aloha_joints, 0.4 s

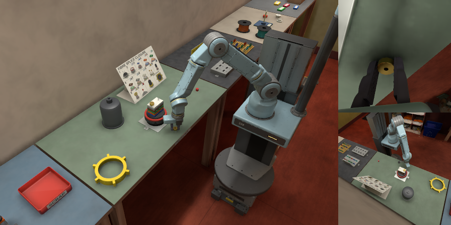R joints 47 45 9 109 -22 31 -81, 435 -318 15, 0 0 -100, -71 71 0, 24. Torso joints 518. Camera 1303 264 1040, -61 -45 -66, -60 80 0
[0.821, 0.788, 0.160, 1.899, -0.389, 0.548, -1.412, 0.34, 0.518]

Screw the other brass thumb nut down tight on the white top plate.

[0.830, 0.750, 0.174, 1.897, -0.406, 0.601, -1.451, 0.00, 0.518]
